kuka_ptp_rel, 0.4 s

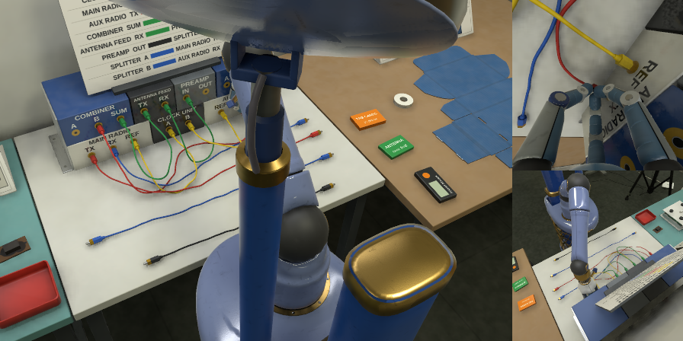R joints 6 49 -23 83 35 40 -46, 631 -198 48, 27 -1 -96, 96 0 27, 4, tips 0 -17 150, 7 -2 144, -4 -2 143. Torso joints 504. Base. Camera -390 350 1024, 59 -34 -73, -49 -87 2

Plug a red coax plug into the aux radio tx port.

PTP_REL {A1 3.60, A2 -3.19, A3 4.69, A4 4.92, A5 4.12, A6 -6.40, A7 -6.45}
GRIP(0.0)
